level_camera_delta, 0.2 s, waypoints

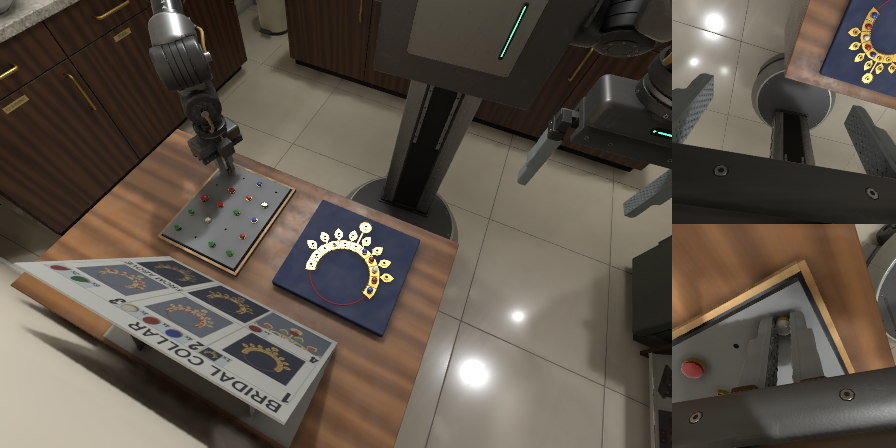R -261 647 554, 0 100 1, 66 0 76, 12. L 294 297 234, 0 100 0, -93 0 37, 110. Base. Camera 679, 2 85 52, 100 -3 0

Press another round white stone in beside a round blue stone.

R504482497500500500488 L500500500 B500500500
